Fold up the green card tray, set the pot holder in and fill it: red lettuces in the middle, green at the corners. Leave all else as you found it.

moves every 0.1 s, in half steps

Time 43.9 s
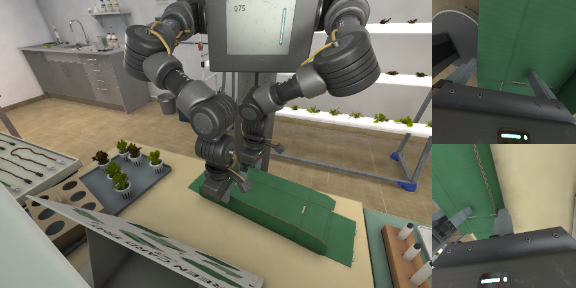C535 R501618353509599514445516418000e457519381 L526630390497600494444493418110e565526360

R475480460487500510530 L500500500502500499490
R490480476486500508500 L502494506
R510482492486500508540e507476495 L509488512502500499460
R528486500490500506528 L517484517502500499460
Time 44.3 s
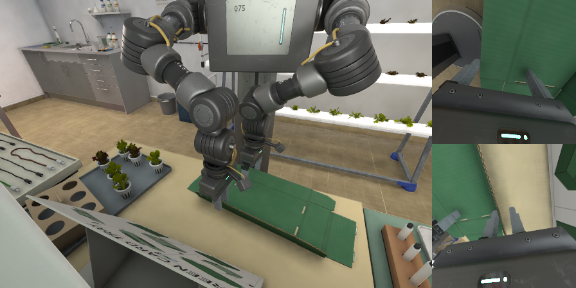C535 R498614347503600504444505417032e457514381 L527629391497600496444495417092e566525360

R538488498491500506500 L525486520502500499460
R543494496 L532492520502500499460
R543502494 L535498516502500499460
R535514495 L538500513503500497460
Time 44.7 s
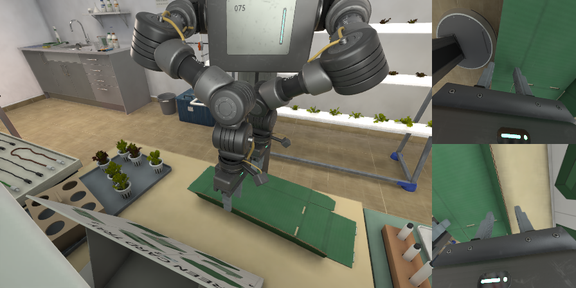C535 R507613346500600500444500417046e465513380 L533627395497600497444496417034e568524358

R524526501 L539500512503500497466
R513536506 L540502514503500497500e519500493
R508542510 L538502515504500499500e519500494
R506546509 L535504512e523504493
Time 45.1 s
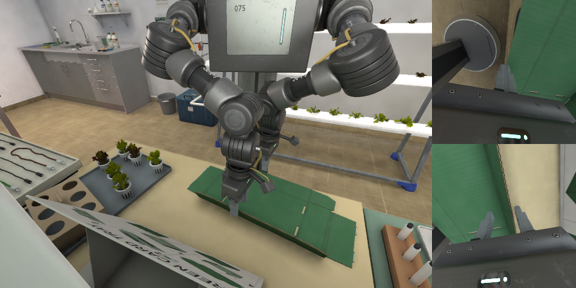C535 R510620347500600500444500417046e469519380 L541628398499600499444499417000e573525357

R505546507 L530506512502500499500e529522497
R505538507 L520514507e528532500
R502530506 L507518501e520530503
R501516502 L499512498e510518503
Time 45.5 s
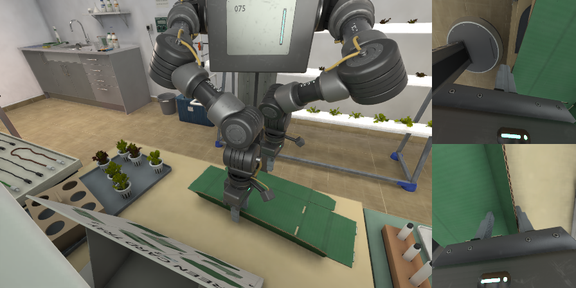C535 R511628349500600500444500417046e472525381 L546630399500600500444500417000e578530357

hold
L500500500
hold
hold
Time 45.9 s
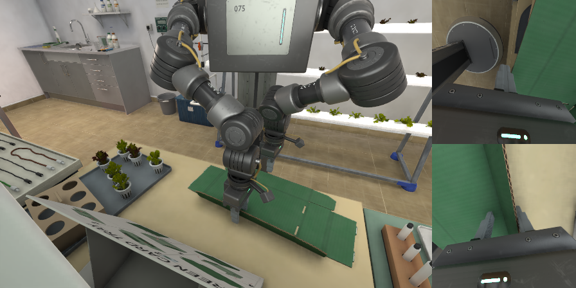C535 R511629349500600500444500417046e472525381 L545631399500600500444500417000e579531357

hold
hold
L499500503
hold
hold
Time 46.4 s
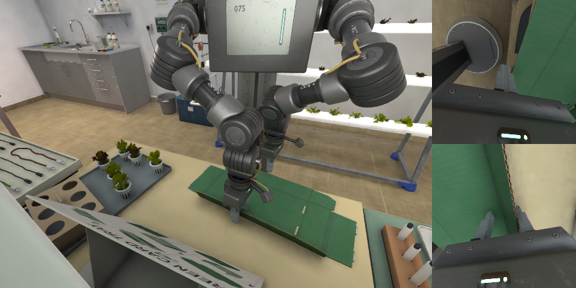C535 R511629349501600500444500417046e472525381 L545631399500600500444500417000e578531357

hold
R507502512 L497500497
R515506522 L495500493
R519506527 L495500493
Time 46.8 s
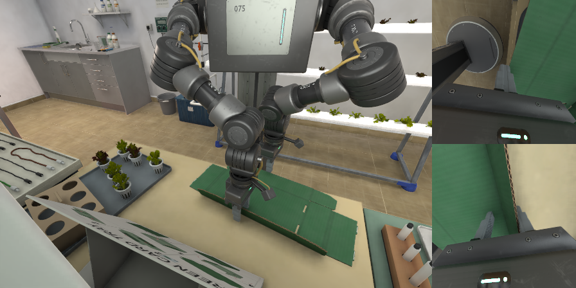C535 R513629351500600500444500417046e472526381 L545631398500600500444500417000e578531357

R517504526 L497500493
R513506521 L494500491
R510510513 L494498490
R506508509 L494496491
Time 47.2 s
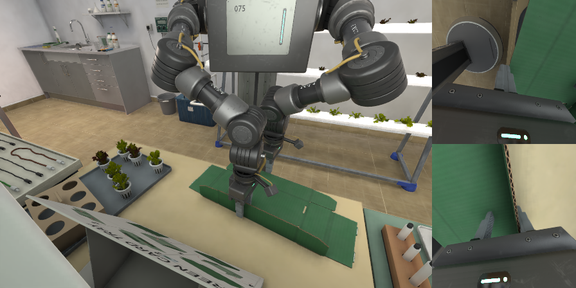C535 R515630354500600499444500417046e472527381 L544631397500600501444501417000e579530357

L495492493
L494484491
L494478491
L493474488498498501500
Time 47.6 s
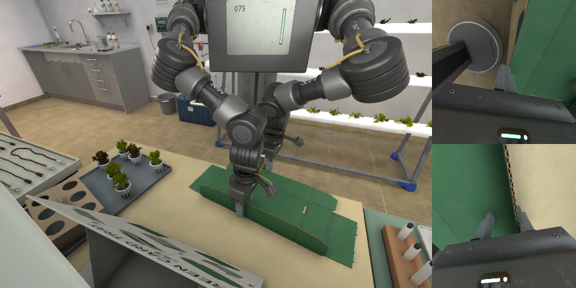C535 R515630354500600499444500417046e472527381 L544628397501600501444501417000e578528356

L490470487496500501500
L489468483490500506500
R505506507 L486470480483500511500
L483474474478500515500
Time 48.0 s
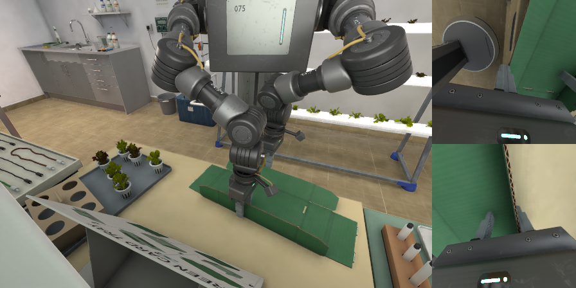C535 R515630354500600499444500417046e472527381 L543622395497600494444493418000e577524355

R504506505 L480478471477500518500
R503506503 L476484467474498517500
L473490459474498517500
R501506504 L469494454476500516500
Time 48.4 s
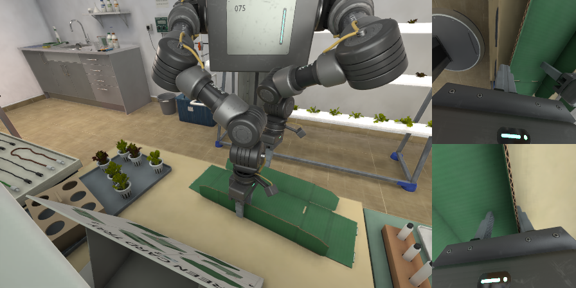C535 R515630354500600499444499417046e472527381 L539617389486597478446474420000e574521356

L468502452480500514500
L471510455485500510500
L475510458490500506500e508504499
L479516463e514504497
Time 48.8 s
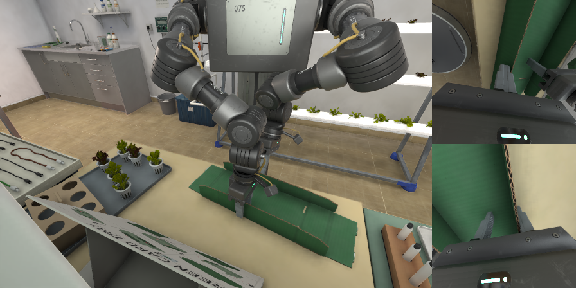C535 R515630354500600500444500417046e472527381 L533619381480593470448463423000e574522356

L480520467
L485522474
L490520480
hold
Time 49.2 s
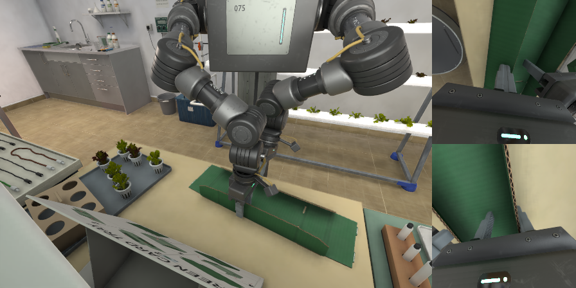C535 R515630354500600500444500417046e472527381 L530622377479593470448463423000e577524356

hold
L506496504
L512488514
L521482526505500496500
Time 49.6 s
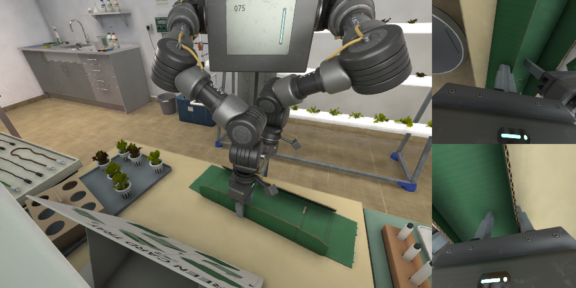C535 R515630354500600500444500417046e472527381 L531620379479593470448463423000e576523356

R500504500 L527482535510500494500
R494498490 L529488540515500490500
R484490476500500500504 L530492542520498486500
R478484466 L528488543522500485500
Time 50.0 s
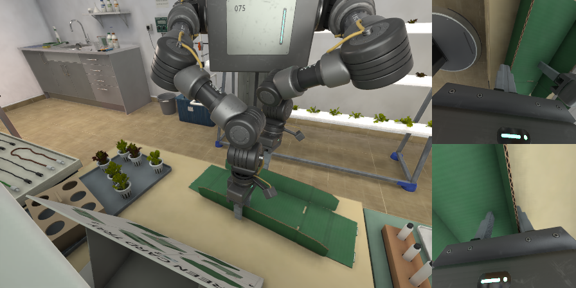C535 R513629351501600500444500417048e472526381 L537618387487597481446477419000e575520355

R474484467 L528482538522500485530
R474490484 L536482514517500489500
R474496504 L546486481512500493500e559474485
R470498516 L559488455512500493500
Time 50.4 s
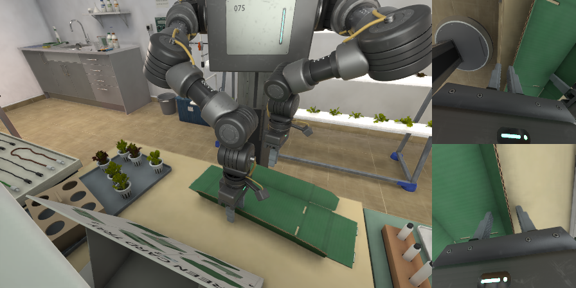C535 R507627349501600500444500417050e469524381 L546614387495600492444490418022e582516353

R463498521500500500492 L569486442512500491535
R460500525 L574484438512500491500
R458500525 L575486440510500494500
R459500527 L574492438
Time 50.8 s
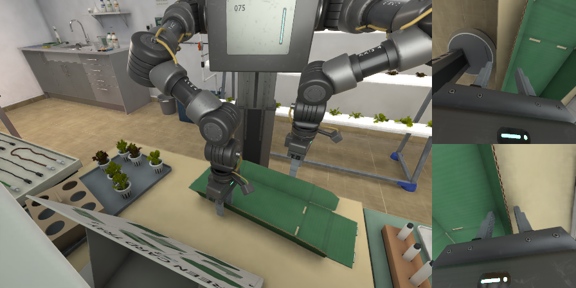C535 R499627354501600500444500417042e458523382 L561611374499600500444500417050e604510350

R459500527 L576498437501500497500e595482507
R459500527 L572502437e584482510
R459500527 L567510441500500500492e573494516
R459500527 L548538453e550518512
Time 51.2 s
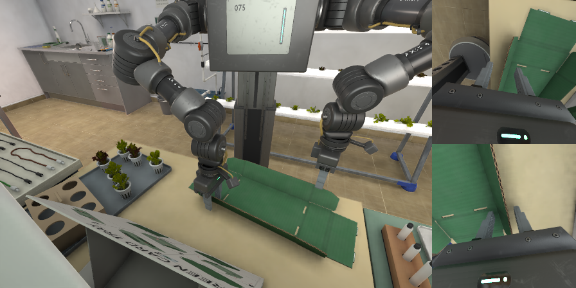C535 R491627360501600500444500417042e448522384 L576613361500600500444500417042e623507353

R463502526 L532564466e526552511
R467502524 L519570477499500498500e515570511
R474500517 L511556485
R485500510 L506536493
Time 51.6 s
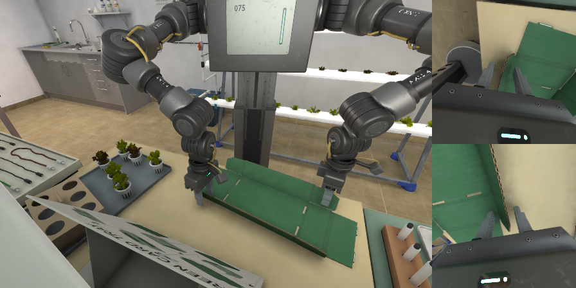C535 R484627364501600500444500417042e441521387 L579626357501600500444501417042e627518355

R493500505 L501516497
L500504500
hold
hold
hold
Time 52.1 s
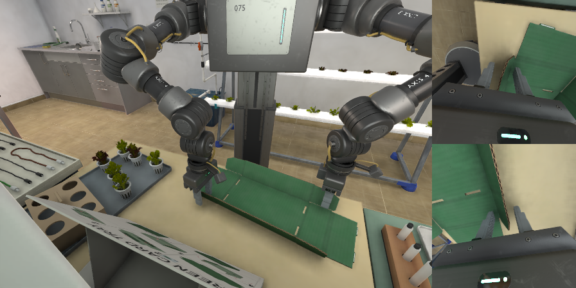C535 R484627364501600500444500417042e440521387 L579627357500600500444500417042e627519355

R503500503501500502460 L498498494500500500460
R507500506501500502460 L497498486501500502460
R510500509500500500460 L493500483501500502460
R511500511 L494500485
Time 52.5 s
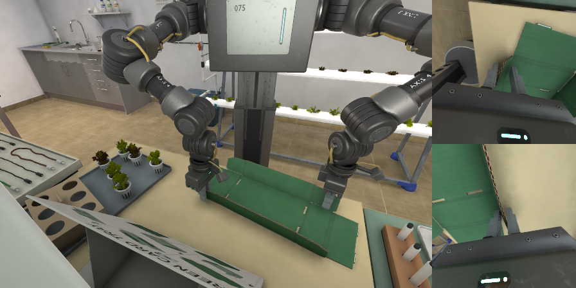C535 R485627366500600500444500417006e441521387 L578627354499600500444500417020e627519355

R508502510 L492500490500500500474
R504502509499504503500 L494500491499502498500
R501502513499516503500 L497502493499516498500
R504502516500534500500 L489500489499534498500
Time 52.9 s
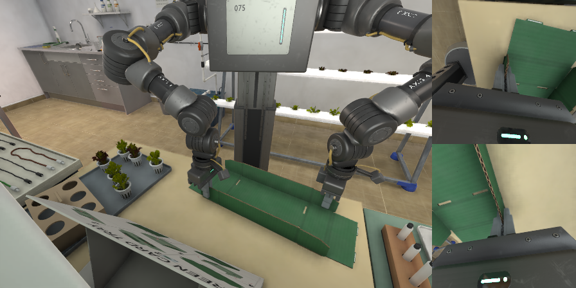C535 R487627368500600500438499422002e441522387 L577627352499600500438499422002e626519355

R513502521500560500500 L480500487499560498500
R520502524500584500500 L469500482499584498500
R529502523500598500500 L460502486499598498500e455498490
R533502517502602499500 L457502489497602499500
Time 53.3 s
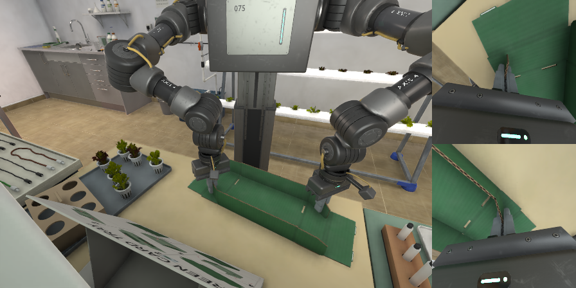C535 R491627372500600499404499472002e441527388 L570627349500600501404500472002e618518353

R538502509502604499500e523526499 L455500496497604499500e457506494
R539502500502606499500e529524497 L454500503497606499500
R536502492502606499500e530526499 L454502514498604501500
R532504487500604500500e534510493 L456500520498604501500e462506498
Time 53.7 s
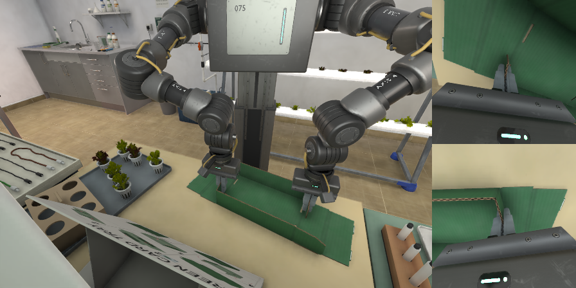C535 R500627372500600500411500546002e446533388 L560627350500600500411500546002e608517351

R527504481500604500500e533504491 L462500528498604501500
R524502473500606500500e530500490 L467502535500606500500e472508500
R517502467502606499500e526500494 L474500538500604500500e474508500
R509502464500606500500e521506498 L480500540500604500500e476500499
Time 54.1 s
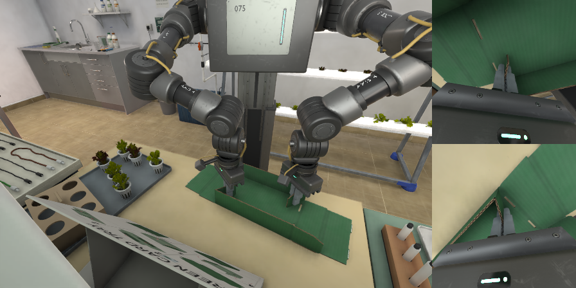C535 R504627366500600500468500595002e453533386 L554627358500600500468500595002e602519351

R501504465500600500500e514504499 L488500541500598500500
R496504474500580500500e509496496 L494500535502580499500e492506501
R494504496500516500500e500490496 L497500508502516499500e510518504
R496504521500450500500 L501502480503450501500
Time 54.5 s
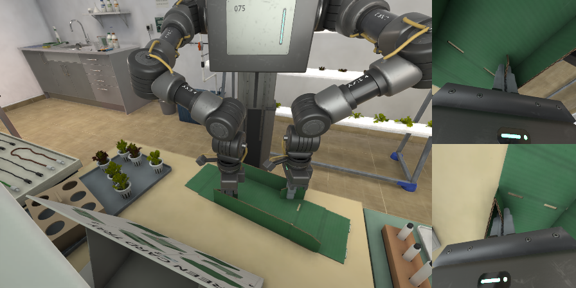C535 R504627363500600500501500600002e455532385 L553627362500600500501500600002e600520351

R491504536500408500500 L507500463501408502500
R484504541500392500538 L513500458501392502538
R476504538502394499500e478474498 L521502461500394500500
R474502532502402499500 L526500468502402499500
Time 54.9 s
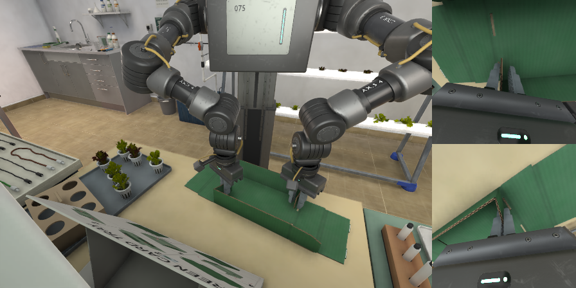C535 R501627371499600500434500575009e451528385 L556627354500600500433500575026e606524352

R477494522502424499500 L521490477500426500500
R487484520500452500500 L512484480500454500500
R503492546500488500500 L496494457500490500500
R515508580500520500500 L485508424500522500500
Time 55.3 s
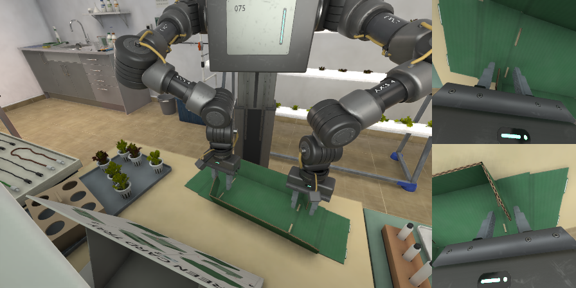C535 R500626379500600500417500556040e448525385 L557626346500600500417500556040e609524353

R508512596500548500500 L490512405500548500500e459484495
R494508599500566500500 L503508400500564500500
R485504597500574500500e483530516 L513502402500574500500
R486502594502580499500e486528514 L517500409498580501500
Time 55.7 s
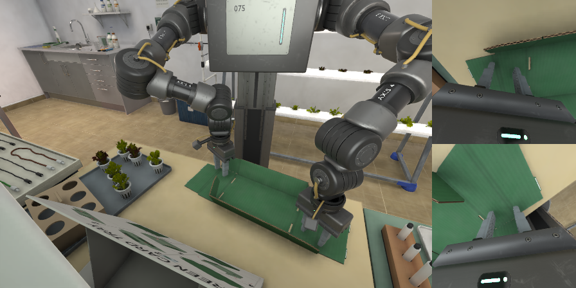C535 R499627399500600499452500588040e445532388 L558627326500600501452499588040e600521352

R495500569502582499500e499522509 L507498432498582501500
R507500545500586500500e519504494 L496500457500586500500e464498501
R517500526500588500500e530496490 L483500474500588500500e469508504
R520500513500588500500e529504493 L480502487500588500500e476516505
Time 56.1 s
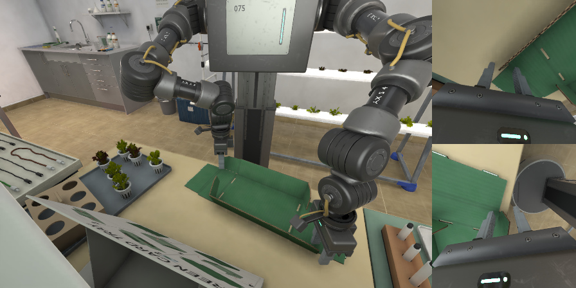C535 R500627408500600499512501599040e448534388 L556627317500600500512500599040e593520352

R533500496502588499500e530510494 L468500506500588500500e474504506
R539500480502582499460e535498490 L461500522500582500460
R526500479500552500500e529490491 L471498520498552501500
R509500486 L490500513
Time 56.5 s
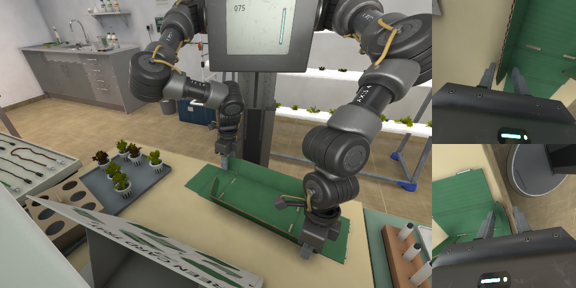C535 R506628405500600500556500583032e454534386 L550627320500600500556500583029e588519352

R498500490 L503500512
R493500488 L507500512
R492500490 L508500510500500500500
R491502495503496501500 L509502505500496500500
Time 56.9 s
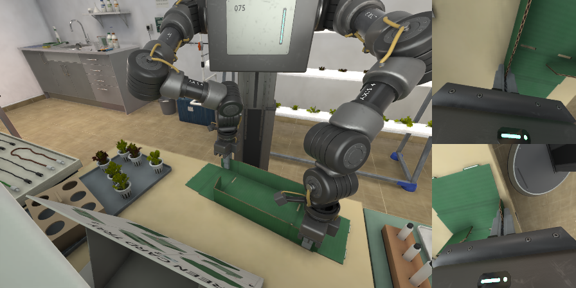C535 R505627402500600499556501583002e453533386 L551627322500600500557500582002e590519352

R491502493503484501500 L506502509500484500500
R487502490501466502500 L504502516500466500500
R486502480501440502500 L505502528500440500500
R486502471501416502500 L504502537500416500500
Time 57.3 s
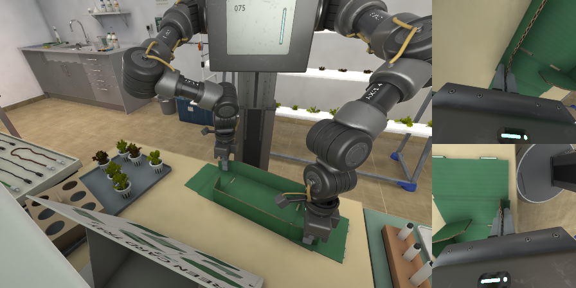C535 R503627399500600500527500596002e450532386 L552627326499600500527500596002e594520352

R490502463501404502500e501472491 L500502543500402500500
R495502461501398502500e508468488 L494500545502398499500
R504502462499396503500e521472487 L486500545502396499500
R512502465499396503500e529474486 L478500541502396499500
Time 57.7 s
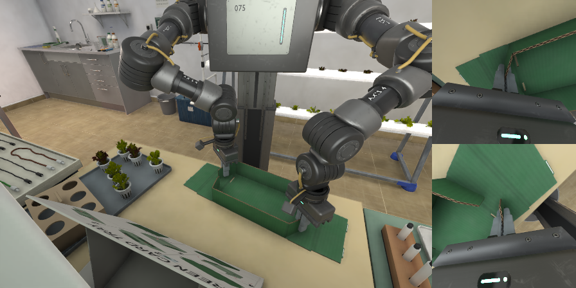C535 R503627391500600500454500589002e451526384 L551627335500600500454500589002e600525353

R518502469499394503500e535478486 L470500538500396500500
R522502474500396500500e538478487 L466500533500396500500
R529502482500396500500e549478487 L461500526502396499500
R532502487498400501500 L460500518500402500500
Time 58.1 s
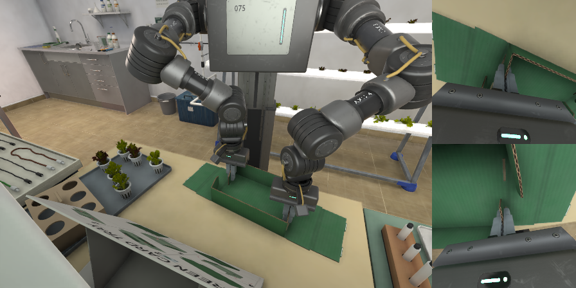C535 R509627386500600500406500533002e459520381 L543627342500600500405500533002e598532354

R519502494498436501500 L473500509500438500500
R506502500 L491500504500476500500
hold
R498502501500500500500
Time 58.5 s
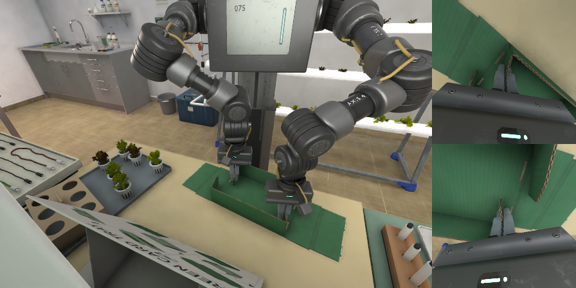C535 R510627386500600500401500514002e463519381 L541627343500600500401500514002e595534355

hold
hold
R514502503500458500500e513506499 L480500499500458500500e478494500
R528502506500416500500e527508498 L461500499500416500500e458500504
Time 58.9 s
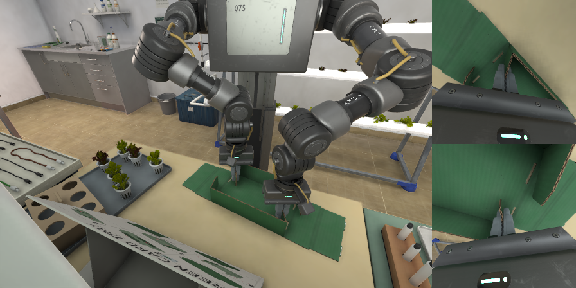C535 R512627386500600500400500494002e464519381 L538627343500600500400500495002e593534355

R533502513500404500500e535502497 L457500496500404500500e455500505
R526502516500420500500e522512500 L467502492498420501500e463498504
R505502507500482500500e489522504 L492502497498482501500
R482502499499548498500e460524507 L517500506498548501500
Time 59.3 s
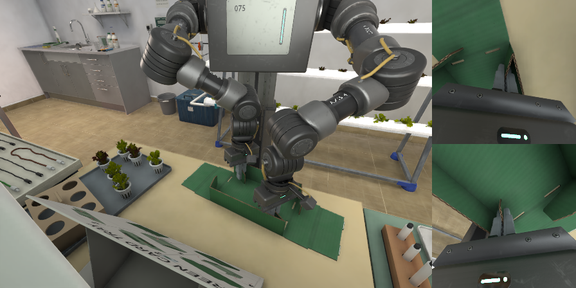C535 R516627387499600499407499462002e468521380 L534627343500600500407500462002e587533356

R462502496501592497500e446522511 L537500507500592500500
R454502499501610497538 L546500501500608500538
R456502509500608500500 L545502493500608500500
R462500513500598500500 L539500489500598500500
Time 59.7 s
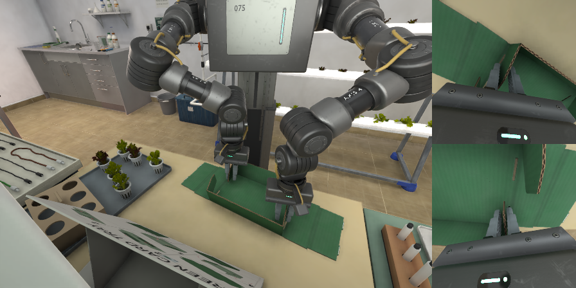C535 R507627387499600500406499535020e457526383 L542627342500600500406500535026e593528354

R472492511500574500500 L529490491500574500500
R481480506500548500500 L519480494500548500497
R482474492 L516478509
R473472481500500500460 L516480524500500500480
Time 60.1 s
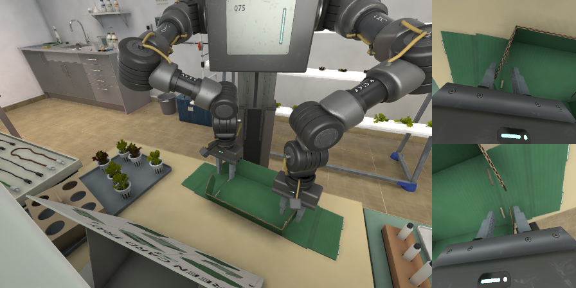C535 R502623387500600500420500561040e450526385 L547623343500600500421500561026e597523352

R458472482500490500500 L510482537500490500500
R447476497500490500500e450468509 L500488543500490500500
R435484520e440476517 L480504540
R429496539 L467522535500498500500
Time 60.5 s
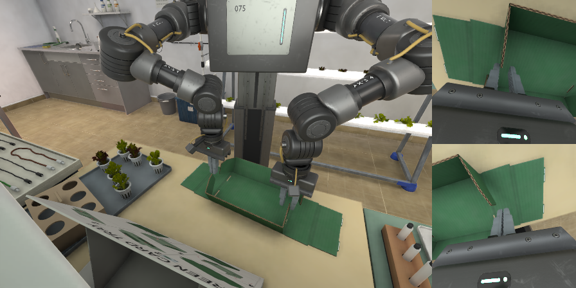C535 R490619388499600500417500556000e440520387 L545623351500600500417500556020e599523352

R429510548 L470534523
R431524547 L485538510
R434528546 L496534501
R436530545 L500530500
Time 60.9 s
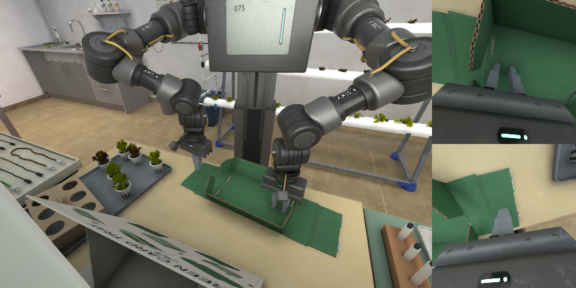C535 R476624398500600500417500556000e425523395 L542630353500600500417500556020e594529354

R445526539 L502516499
R454522531
R474514515e479502517
R489506504e491498506
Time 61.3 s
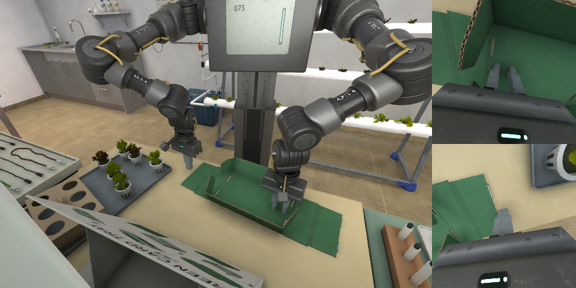C535 R468628404500600500417500556000e416526402 L542630353500600500417500556020e594529354

hold
R500500500
hold
hold
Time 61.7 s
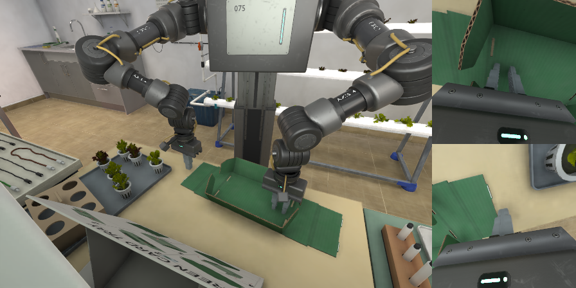C535 R468628404500600500417500556000e416526402 L542630353500600500417500556020e594529354

R499512496500496500500
R497522493500494500500
R501520491
R507510491
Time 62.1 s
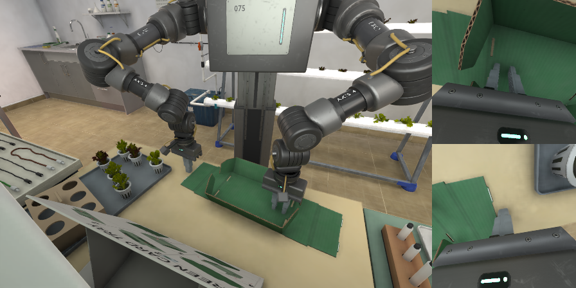C535 R468631403500600500416500554000e416528403 L542630353500600500417500556020e594529354

R512502491
R513498490
R509490494
R505480496
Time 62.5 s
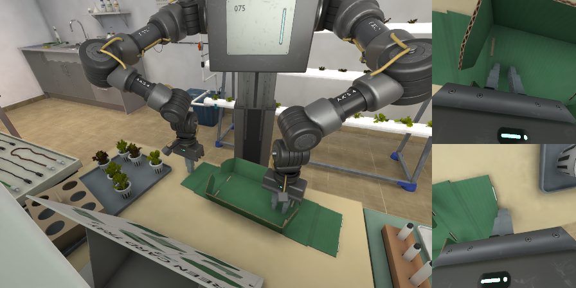C535 R469630402499600500416499554000e418528401 L542630353500600500417500556020e594529354

R508468493
R513460490
R520454486
R527454483
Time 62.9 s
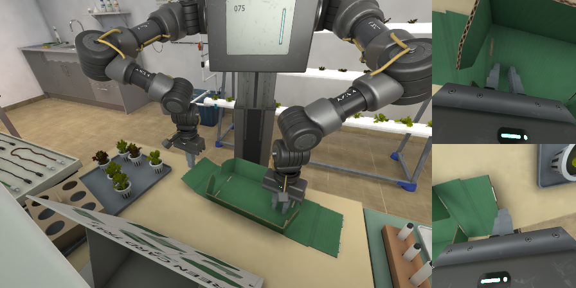C535 R471621400499600500416499554000e419522399 L542630353500600500417500556020e594529354

R534462478
R538476476e532474472
R534496478e533490476
R533508476
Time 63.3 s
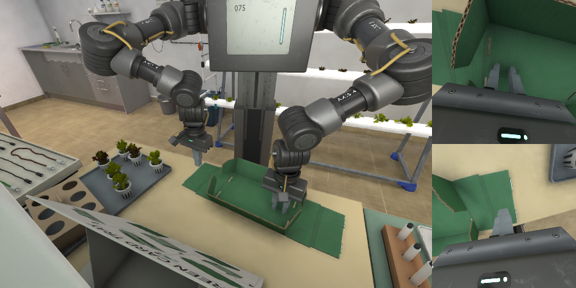C535 R479618396499600500416500554000e426518393 L542630353500600500417500556020e594529354

R532496478
R532472478
R535458475
R541458473
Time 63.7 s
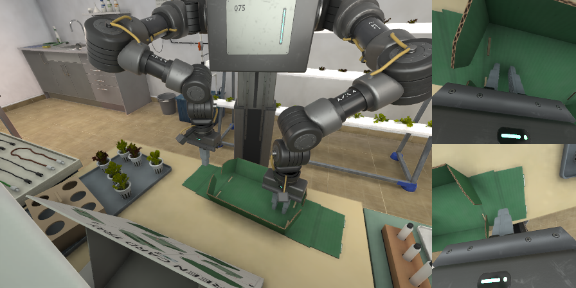C535 R486612391500600500416500554000e432515389 L542630353500600500417500556020e594529354

R545466471
R548474468
R549486465
R548494468
